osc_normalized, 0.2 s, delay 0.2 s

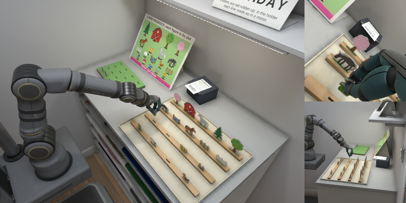R 514 -85 78, 9 0 -100, 100 -3 9, 0, tips 12 34 104, 17 45 105, 3 46 105. Base. Camera 110 -638 769, 43 59 -68, 80 -59 -1

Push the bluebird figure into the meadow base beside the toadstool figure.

[0.107, 0.274, 0.008, 0.009, -0.005, -0.010, 1.00, 0.000, 0.000, 0.000, 0.000, 0.000, 0.000, 0.000, 0.000, 0.000, 0.000, 0.000, 0.000]
